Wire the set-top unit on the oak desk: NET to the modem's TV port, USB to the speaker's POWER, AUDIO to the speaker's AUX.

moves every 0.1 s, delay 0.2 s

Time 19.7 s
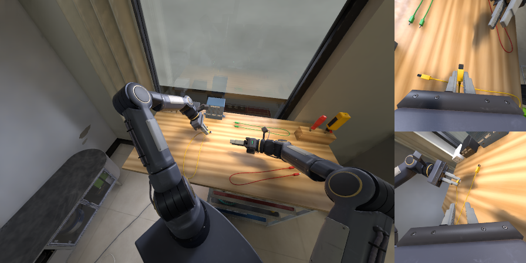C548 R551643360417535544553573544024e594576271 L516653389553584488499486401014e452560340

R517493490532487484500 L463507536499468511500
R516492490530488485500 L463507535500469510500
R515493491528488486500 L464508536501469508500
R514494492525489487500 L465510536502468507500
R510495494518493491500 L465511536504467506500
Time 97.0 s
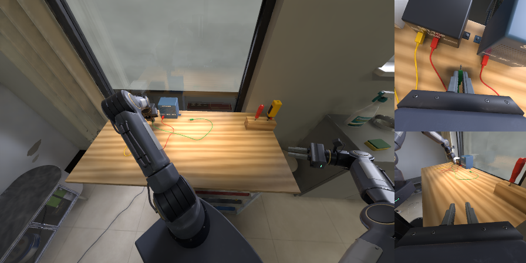C548 R616638340417534543546501589024e618593257 L418664428500591541600498504010e435571337

L491507512
L497503510501501501500
L499500505
hold
hold
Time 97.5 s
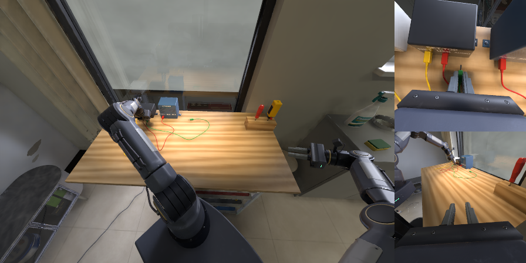C548 R616638340417534543546501589024e618593257 L412667433502590544600500494010e431580340

L500499499
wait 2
L501499502
L501499506
L501499507
L501498506
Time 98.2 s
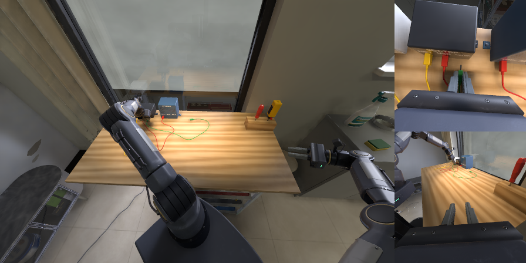C548 R616638340417534543546501589024e618593257 L412668436502590544600500494010e431582341

L501499504
L500499504
L500499503
L500498503
L500498503
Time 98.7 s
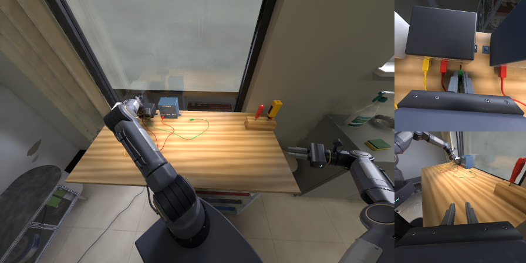C548 R616638340417534543546501589024e618593257 L413668438502590544600500494010e432584343

L500499503
L500499504
L500499506
L501499508
L500499509501500500500
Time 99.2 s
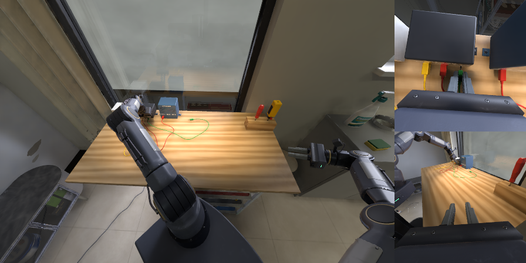C548 R616638341417534543546501589024e618593257 L413668441503590544600500494010e433586345

L500499510
L500499511
hold
L500499507
hold
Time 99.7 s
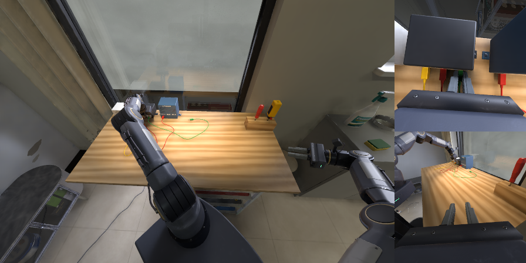C548 R616638341417534543546500589024e618594258 L413668443503591542600500494010e434590348

hold
L500499504
L500499501
L500499499e495498495
L500499498
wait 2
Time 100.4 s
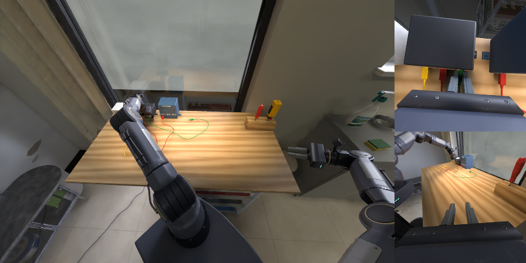C548 R616638341417534543546501589024e618594257 L413667442502590544600500494010e433588346

L501499498500500500519
hold
hold
hold
hold
hold
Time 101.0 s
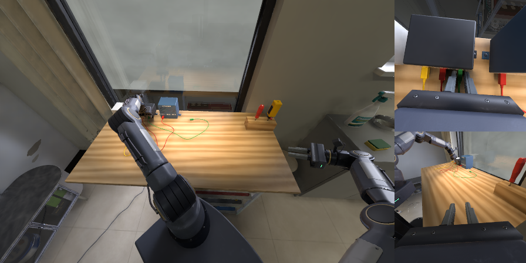C548 R616638340417534543546501589024e618593257 L413668442502590544600500494029e433588345

L499498499
R498499499 L499494498
R494499499 L500490496
R488499499 L500486493
R481499498 L500485490
R471499499 L500487488
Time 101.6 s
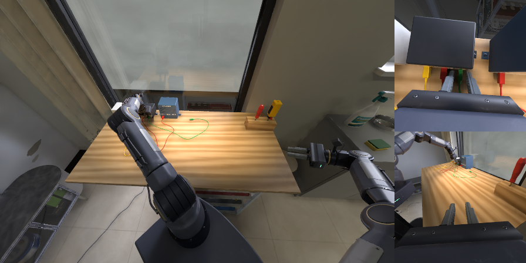C548 R614638341417534543546501589024e618591256 L413665441503590544600500494029e433585344

R462499500 L500490486
R452499501 L504488479500499499500
R446500500 L511482471499496499500
R442499500 L523479467496487497500
R444499500 L533481468493477496500
